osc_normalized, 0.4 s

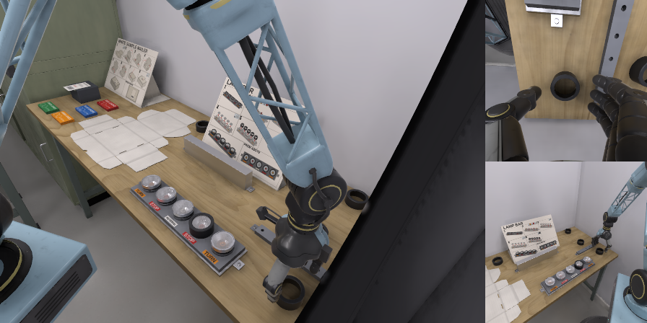R 323 -488 927, 2 0 -100, 90 -43 2, 92, tips 0 -59 176, 30 56 178, 0 56 178, -30 56 178. Camera -55 -470 1487, 79 22 -58, 30 -95 4

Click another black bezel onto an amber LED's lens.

[-0.007, -0.022, -0.066, 0.000, 0.000, 0.000, -0.20, 0.000, 0.000, 0.000, 0.000, 0.000, 0.000, 0.000, 0.000, 0.000, 0.000, 0.000, 0.000]
